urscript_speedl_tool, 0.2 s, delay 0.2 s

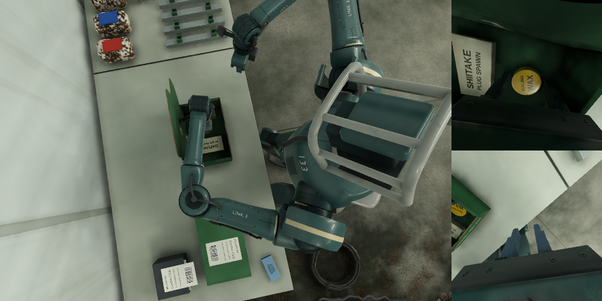R 56 859 435, 0 100 0, 32 0 95, 30. L -82 984 256, 0 100 0, -20 0 98, 69. Base. Camera 1822, 0 99 14, 100 0 0

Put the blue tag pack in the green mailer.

speedl(in_tool([0.000, 0.000, 0.000, 0.00, 0.00, 0.00]), a=5) # right
rq_move(185) # right
speedl(in_tool([0.001, -0.007, -0.225, 0.00, 0.00, 0.00]), a=5) # left
rq_move(96) # left
set_base([0.000, 0.000, 0.00])
